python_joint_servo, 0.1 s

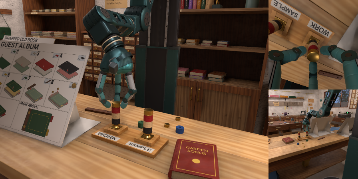R joints 10 24 70 39 -90 96, 526 -11 107, 0 -2 -100, -26 -97 2, 34, tips 0 -25 152, 22 13 153, -22 13 153. Torso joints 839. Base. Camera 1108 205 320, -93 -26 -27, -27 96 3
arm.servo_j([0.174, 0.420, 1.220, 0.679, -1.568, 1.683])
arm.gripper.move(0.034)
arm.move_thumb(0.000, -0.025, 0.152)
arm.move_index(0.022, 0.013, 0.153)
arm.move_middle(-0.022, 0.013, 0.153)
torso.move(0.839)
base.move(0.000, 0.000, 0.000)

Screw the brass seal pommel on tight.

arm.servo_j([0.169, 0.538, 1.019, 0.656, -1.789, 1.279])
arm.move_index(0.022, 0.012, 0.153)
arm.move_middle(-0.022, 0.012, 0.153)
